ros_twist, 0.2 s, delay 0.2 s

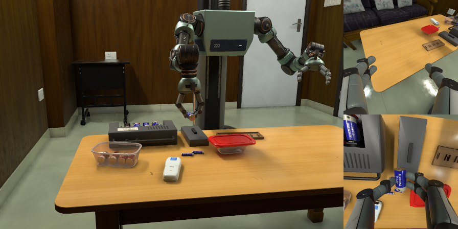R 617 -420 125, 0 5 -100, 3 100 5, 19, tips 0 -18 145, 12 18 146, -12 17 146. L 540 237 224, 63 -53 -56, -64 -77 0, 106, tips 0 62 145, 12 -61 147, -12 -61 147. Base. Camera 1723 -855 420, -92 30 -24, 31 95 0

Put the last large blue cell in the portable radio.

right_twist: {linear: {x: -0.006, y: -0.024, z: -0.003}, angular: {x: 0.00, y: 0.00, z: 0.00}}
right_gripper: {position: 0.004}
right_thumb: {thumb_x: 0.000, thumb_y: 0.000, thumb_z: 0.000}
right_index: {index_x: 0.000, index_y: 0.000, index_z: 0.000}
right_middle: {middle_x: 0.000, middle_y: 0.000, middle_z: 0.000}
left_twist: {linear: {x: 0.000, y: 0.000, z: 0.000}, angular: {x: 0.00, y: 0.00, z: 0.00}}
left_gripper: {position: 0.106}
left_thumb: {thumb_x: 0.000, thumb_y: 0.000, thumb_z: 0.000}
left_index: {index_x: 0.000, index_y: 0.000, index_z: 0.000}
left_middle: {middle_x: 0.000, middle_y: 0.000, middle_z: 0.000}
cmd_vel: {linear: {x: 0.000, y: 0.000}, angular: {z: 0.00}}
